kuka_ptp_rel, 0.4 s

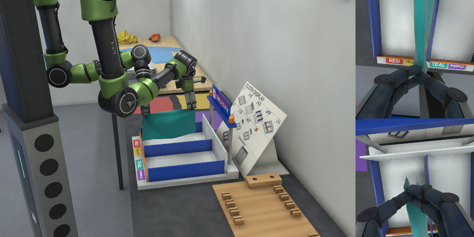R joints -11 0 106 25 -74 125, 514 -109 217, 15 -10 -98, -47 -88 2, 0, tips 0 -13 143, 12 -1 142, -12 -2 145. L joints -31 -6 112 40 -101 103, 339 -16 217, 1 2 -100, -47 -88 -2, 0, tips 0 11 145, 12 -1 147, -12 0 146. Torso joints 837. Base. Camera -381 -1198 795, 55 73 -41, 79 -61 -2

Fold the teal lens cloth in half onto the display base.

R: PTP_REL {A1 0.13, A2 -0.13, A3 0.17, A4 0.10, A5 -0.04, A6 -0.11}
L: PTP_REL {A1 -0.21, A2 -0.01, A3 0.05, A4 -0.09, A5 0.08, A6 0.17}
